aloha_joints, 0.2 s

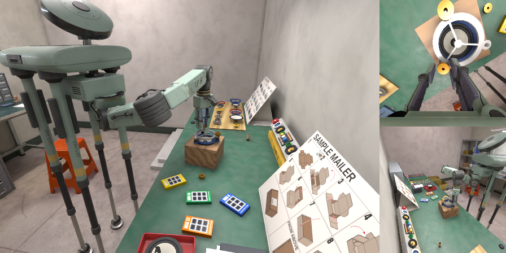R joints 22 107 -73 114 -67 98 116, 552 259 159, 0 0 -100, -35 -94 0, 33. Torso joints 609. Base. Camera 947 -542 533, -47 79 -40, 87 50 -2
[0.389, 1.868, -1.276, 1.986, -1.174, 1.704, 2.028, 0.27, 0.609, 0.000, 0.000, 0.000]

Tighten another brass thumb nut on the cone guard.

[0.374, 1.826, -1.254, 1.987, -1.201, 1.744, 1.565, 0.27, 0.610, 0.000, 0.000, 0.000]
